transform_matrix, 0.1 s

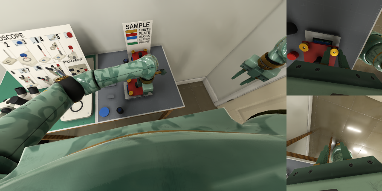R 301 -553 139, 1 0 -100, -87 -49 -1, 37. L 373 -76 60, 0 1 -100, -100 5 0, 24. Base. Camera 121 -12 574, 39 -8 -92, -19 -98 0
right matrix: 0.487 -0.873 0.015 0.301 -0.873 -0.488 -0.002 -0.553 0.009 -0.012 -1.000 0.139; gripper: 0.037
left matrix: -0.050 -0.999 -0.001 0.373 -0.999 0.050 0.008 -0.076 -0.008 0.001 -1.000 0.060; gripper: 0.024
base: 0.000 0.000 0.000

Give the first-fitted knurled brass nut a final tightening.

right matrix: 0.487 -0.873 0.015 0.301 -0.873 -0.487 -0.002 -0.553 0.009 -0.012 -1.000 0.139
left matrix: -0.323 -0.946 -0.002 0.374 -0.946 0.323 0.000 -0.076 0.001 0.002 -1.000 0.061; gripper: 0.000
